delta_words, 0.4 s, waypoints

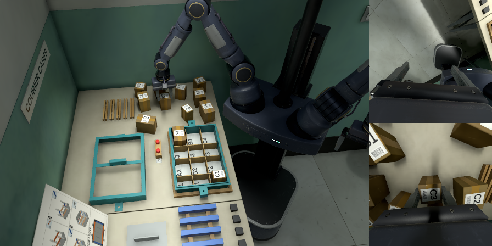R -104 1066 1150, 0 100 0, -97 0 -22, 53. L 564 824 610, 0 100 0, -84 0 55, 110. Base. Camera 1135, 0 74 67, 100 0 0

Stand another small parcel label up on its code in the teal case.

R right 5 up 53 near 8 close 3 L right 0 B500500500
